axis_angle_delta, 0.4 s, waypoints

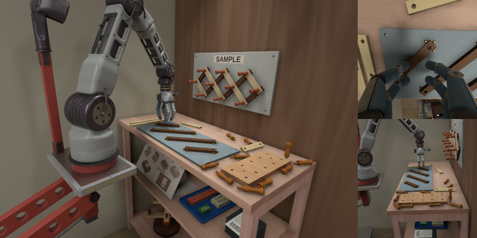R 745 110 66, -1 -3 -100, -11 -99 3, 33, tips 18 -24 147, 18 25 147, -18 25 147, -18 -25 146. Base. Camera 18 -700 371, 69 67 -28, 70 -71 2

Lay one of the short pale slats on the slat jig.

position: 3.6 -0.6 -0.3; rotation: 0.02 0.02 1.00 26.0; gripper: 3.3; thumb: 0.0 0.0 0.0; index: 0.0 0.0 0.0; middle: 0.0 0.0 0.0; ring: 0.0 0.0 0.0
base: 0.0 0.0 0.0
